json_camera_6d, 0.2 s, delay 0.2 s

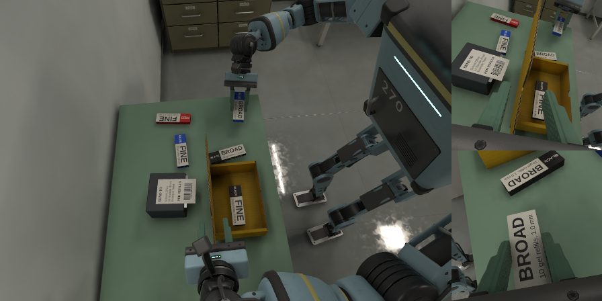R 47 -152 966, -6 96 29, -100 -7 2, 37. L -25 164 587, -9 -44 89, 99 -9 5, 40. Base. Camera 837, 0 -47 -88
{"right": {"position": [0.047, -0.152, 0.966], "rotation": [-0.042, 0.284, -0.958, -0.998, -0.066, 0.024], "gripper": 0.037}, "left": {"position": [-0.025, 0.164, 0.587], "rotation": [-0.060, -0.893, -0.446, 0.994, -0.093, 0.052], "gripper": 0.040}, "base": [0.000, 0.000, 0.000]}

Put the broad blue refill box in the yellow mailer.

{"right": {"position": [0.047, -0.161, 0.949], "rotation": [-0.042, 0.284, -0.958, -0.998, -0.065, 0.024], "gripper": 0.034}, "left": {"position": [-0.025, 0.164, 0.587], "rotation": [-0.060, -0.893, -0.446, 0.994, -0.093, 0.052], "gripper": 0.040}, "base": [0.000, 0.000, 0.000]}
